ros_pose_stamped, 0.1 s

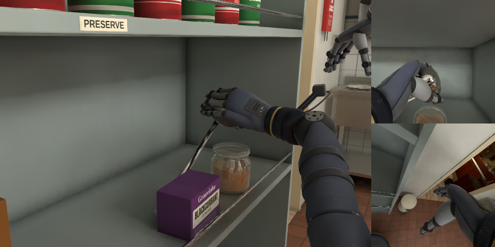R 387 -223 259, 0 0 -100, 91 -42 0, 96, tips 15 -12 123, 21 106 124, 4 106 125, -13 107 122, -28 104 102. L 585 94 175, 77 -48 -42, -62 -40 -67, 71, tips 15 -4 126, 21 -98 126, 4 -82 126, -12 -89 122, -27 -89 109. Camera 241 792 339, 53 -82 -24, -84 -54 0
right_pose: {position: {x: 0.3871, y: -0.2227, z: 0.2592}, orientation: {x: -0.844, y: -0.537, z: 0.000, w: 0.001}}
right_gripper: {position: 0.0960}
right_thumb: {thumb_x: 0.0149, thumb_y: -0.0120, thumb_z: 0.1231}
right_index: {index_x: 0.0211, index_y: 0.1056, index_z: 0.1242}
right_middle: {middle_x: 0.0040, middle_y: 0.1063, middle_z: 0.1253}
right_ring: {ring_x: -0.0125, ring_y: 0.1067, ring_z: 0.1216}
right_little: {little_x: -0.0281, little_y: 0.1044, little_z: 0.1022}
left_pose: {position: {x: 0.5853, y: 0.0936, z: 0.1746}, orientation: {x: -0.644, y: 0.544, z: -0.532, w: 0.073}}
left_gripper: {position: 0.0708}
left_thumb: {thumb_x: 0.0152, thumb_y: -0.0044, thumb_z: 0.1263}
left_index: {index_x: 0.0207, index_y: -0.0979, index_z: 0.1261}
left_middle: {middle_x: 0.0043, middle_y: -0.0825, middle_z: 0.1263}
left_ring: {ring_x: -0.0122, ring_y: -0.0887, ring_z: 0.1216}
left_little: {little_x: -0.0272, little_y: -0.0892, little_z: 0.1092}

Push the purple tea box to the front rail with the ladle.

right_pose: {position: {x: 0.3868, y: -0.2229, z: 0.2592}, orientation: {x: -0.844, y: -0.537, z: 0.000, w: 0.001}}
left_pose: {position: {x: 0.5886, y: 0.0932, z: 0.1744}, orientation: {x: -0.645, y: 0.544, z: -0.532, w: 0.074}}
left_gripper: {position: 0.0562}
left_thumb: {thumb_x: 0.0159, thumb_y: -0.0210, thumb_z: 0.1272}
left_index: {index_x: 0.0201, index_y: -0.0871, index_z: 0.1281}
left_middle: {middle_x: 0.0047, middle_y: -0.0713, middle_z: 0.1241}
left_ring: {ring_x: -0.0122, ring_y: -0.0889, ring_z: 0.1216}
left_little: {little_x: -0.0274, little_y: -0.0908, little_z: 0.1091}
